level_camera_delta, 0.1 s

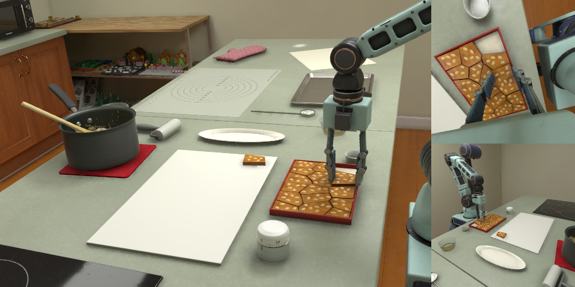R 263 532 1005, 0 100 0, 89 0 -45, 49. Base. Camera 574, -3 39 92, 100 8 0

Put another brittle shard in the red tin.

R500500500500500500510 B500500500
